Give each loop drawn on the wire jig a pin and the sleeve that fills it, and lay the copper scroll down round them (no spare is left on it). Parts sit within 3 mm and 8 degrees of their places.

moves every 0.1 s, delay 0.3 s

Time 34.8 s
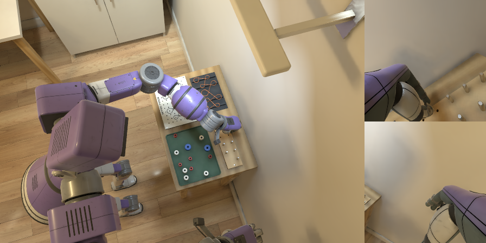C571 R540724242500600500596500528096t515488623i521606624m504606625r487607622e460683185 L554806348501600500404501471000t515463624i517445625m506457569r490460561e468742382

L460498536
L459501536
L460501535m500499498r500499498e460493531
L458501537e458490529
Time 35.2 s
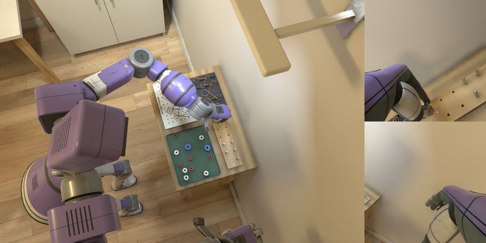C571 R540724242500600500596500528096t515488623i521606624m504606625r487607622e460683185 L537802363501600500404501471000t515463624i517445625m506457565r490459558e455739398

L460500535
L459501536
L461500535
L460500536
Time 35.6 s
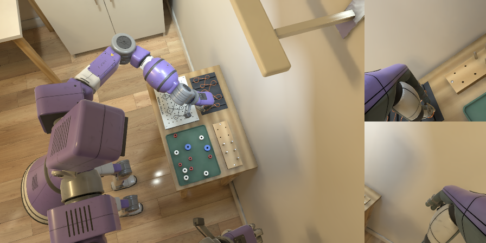C571 R540724242500600500596500528096t515488623i521606624m504606625r487607622e460683185 L519802378501600500404501471000t515463624i517445625m506456564r490458556e436736411

L460501535
L464501531
L469503528
L478510521
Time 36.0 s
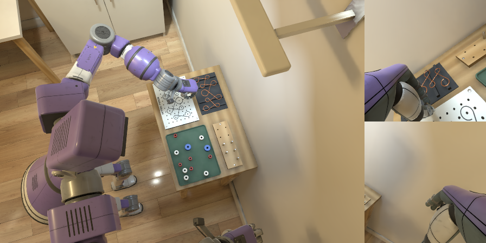C571 R540724242500600500596500528096t515488623i521606624m504606625r487607622e460683185 L504802391501600500404501471000t515463624i517445625m506456564r490458556e416732417

L486517513500500501500
L493521506
L498519502
L500513500
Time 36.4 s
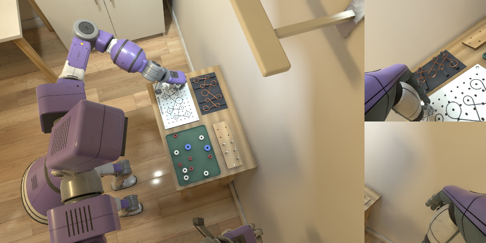C571 R540724242500600500596500528096t515488623i521606624m504606625r487607622e460683185 L494807400500600500404500471000t515463624i517445625m506456564r490458556e405730418

hold
hold
hold
L500500499
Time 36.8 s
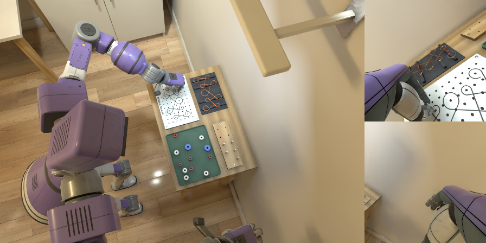C571 R540724242500600500596500528096t515488623i521606624m504606625r487607622e460683185 L494812401500600500404500471000t515463624i517445625m506456564r490458556e406732418

L500502499
L500503500
L500504500
hold
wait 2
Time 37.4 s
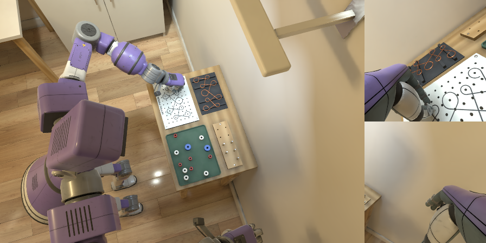C571 R540724242500600500596500528096t515488623i521606624m504606625r487607622e460683185 L494813400500600500404500471000t515463624i517445625m506456564r490458556e406732418

L500503500
L500506500
hold
hold
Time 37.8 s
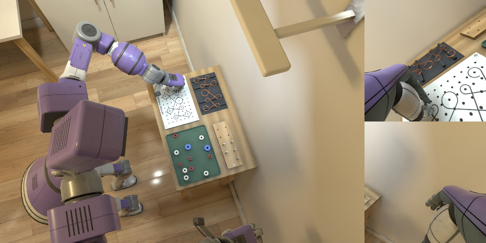C571 R540724242500600500596500528096t515488623i521606624m504606625r487607622e460683185 L494813400500600500404500471000t515463624i517445625m506456564r490458556e407733418

hold
L500501500t501495498i501506498e503498500
Lt500499500i500501500
Lt500501500i500499500
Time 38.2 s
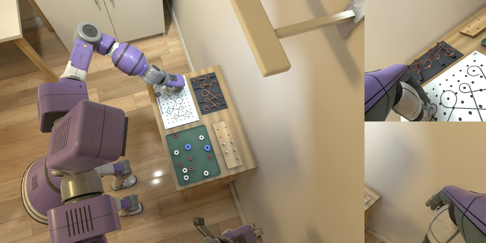C571 R540724242500600500596500528096t515488623i521606624m504606625r487607622e460683185 L494815400500600500404500471000t515463624i517445625m506456564r490458556e407733418

Lt500502500i500498500
Lt500502500i500498500
L500499500t500503500i499497500
L500490500t500505500i499493500m500500502r500501504
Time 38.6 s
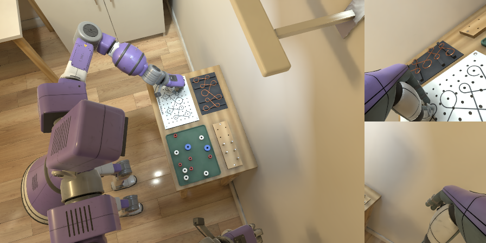C571 R540724242500600500596500528096t515488623i521606624m504606625r487607622e460683185 L494815400500600500404500471001t515465624i517444626m506456564r490458556e407732418

L502481498t500503500m500503504r500502506
L512480486t500502500m500501507r500502507
L524485472i499498500m500500504r500501506
L531493462m500500503
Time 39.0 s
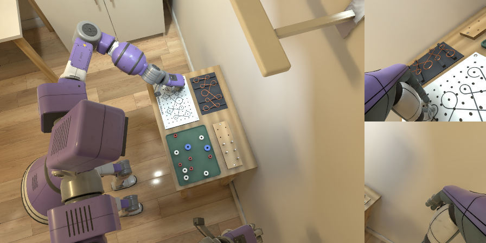C571 R540724242500600500596500528096t515488623i521606624m504606625r487607622e460683185 L494810400500600500404500471007t515470624i516437626m506457567r490459560e406731418

L534497459m500500502e545510491
L533500459m500501503r500500501
L534500459m500500502
L534500458m500500502
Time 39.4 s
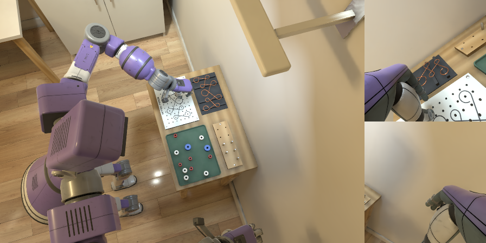C571 R540724242500600500596500528096t515488623i521606624m504606625r487607622e460683185 L506807386500600500404500471008t515470624i515436626m507457571r490460565e420735416

L534500458e545509477
L534500459m500499501
L534500459m500499501
L533500458
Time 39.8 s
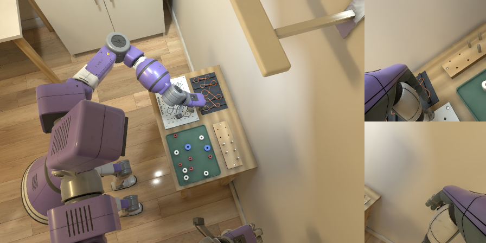C571 R540724242500600500596500528096t515488623i521606624m504606625r487607622e460683185 L520807368500600500404500471008t515470624i515436626m507458573r490460566e440739408

L534500457e538505465
L534500459e535503463
L534500459e533503461
L529503464e526505463
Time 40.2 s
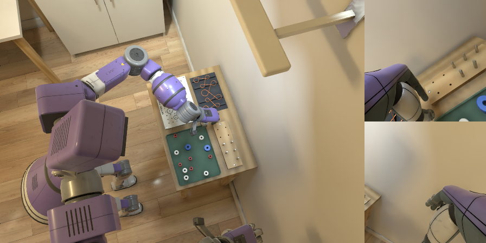C571 R540724242500600500596500528096t515488623i521606624m504606625r487607622e460683185 L535807351499600500404500471009t515470624i515436626m507457574r490460566e457743395

L523507471e519506468
L514513483e510508478
L505519493e503509488
L501513500
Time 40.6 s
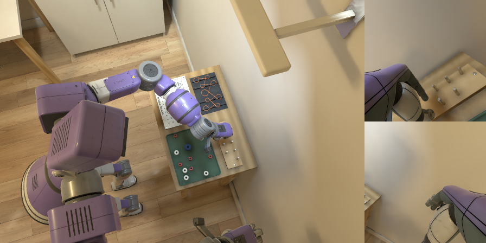C571 R540724242500600500596500528096t515488623i521606624m504606625r487607622e460683185 L547808336500600500404500471009t515470624i515436626m507457574r490460566e469744379

hold
hold
hold
L500503500t500496500i501506500
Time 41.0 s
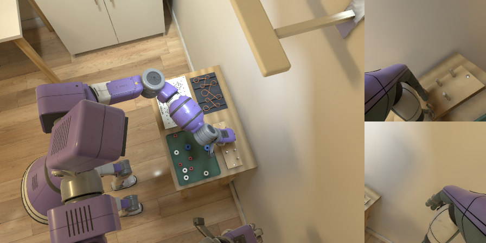C571 R540724242500600500596500528096t515488623i521606624m504606625r487607622e460683185 L549813334500600500404500471009t515470624i515436626m507457574r490460566e470747376

L500505500
Lt500496500i501506500
Lt500496500i500506500
Lt500496500i500506500
Lt500496500i501506499
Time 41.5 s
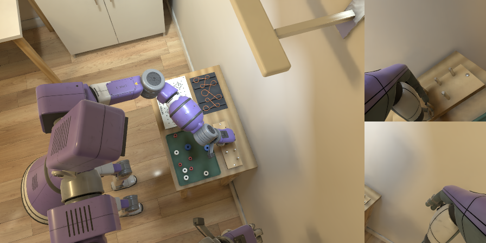C571 R540724242500600500596500528096t515488623i521606624m504606625r487607622e460683185 L549815334500600500404500471002t515466624i516442626m507457574r490460566e469747376

Lt500499499
L500499500t500494498i501508497m500500499r500500499
L500494500t501489496i502511496m500500497r500500497
L499486501t502487496i502511496
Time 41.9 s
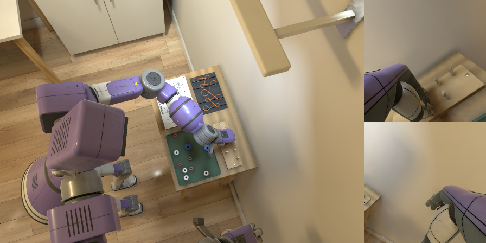C571 R540724242500600500596500528096t515488623i521606624m504606625r487607622e460683185 L549815334500600500404500471000t515465625i516445626m507457574r490460566e469747376

L495476504m500500497r500500497
L488470508m500500497r500500497
L475476517i501511496m500500497
L461488526m500500497r500500497e474491540
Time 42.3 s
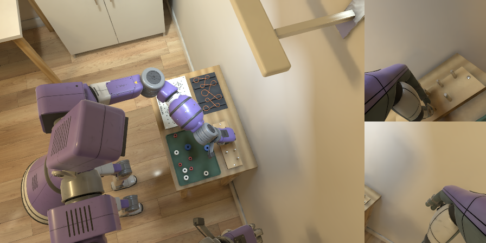C571 R540724242500600500596500528096t515488623i521606624m504606625r487607622e460683185 L547807335500600500404500471000t515464624i517446626m507457570r490460562e469745378

L454496532e467493543
L453499533m500500497r500499497e463495540
L453502532e460496536
L453501532m500500497e457495534
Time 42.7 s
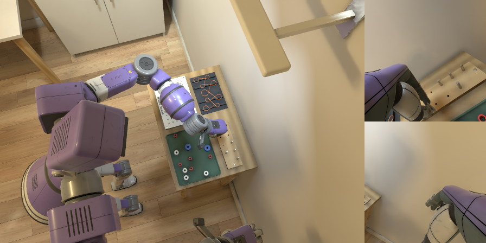C571 R540724242500600500596500528096t515488623i521606624m504606625r487607622e460683185 L534802345501600501404501471000t515464624i516446626m507457567r490460559e459741393

L452501532m500499498r500499499e454494532
L453501532e452492529
L453500532e449490525
L454500532m500499499r500499499e446488521
